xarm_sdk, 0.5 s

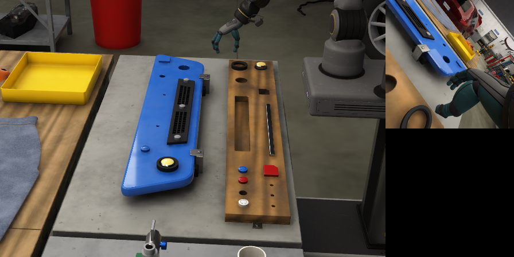R 438 -161 70, 0 0 -100, 99 16 0, 48, tips 12 9 104, 18 70 105, 3 69 106. Base. Camera 454 1943 969, 4 -86 -50, -100 -6 2
arm.set_servo_cartesian([438.3, -160.9, 69.5, 179.8, 0.1, 99.3])
arm.set_gripper_position(504)
arm.move_thumb(12.1, 9.1, 104.1)
arm.move_index(18.1, 70.0, 105.0)
arm.move_middle(3.4, 69.2, 105.6)
base.move(0.0, 0.0, 0.0)

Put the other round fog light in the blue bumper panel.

arm.set_servo_cartesian([317.4, -170.9, 52.5, 179.6, -0.2, 104.7])
arm.move_thumb(12.2, 8.8, 104.2)
arm.move_index(18.0, 70.0, 105.0)
arm.move_middle(3.4, 69.3, 105.6)
base.move(0.0, -0.1, 0.0)
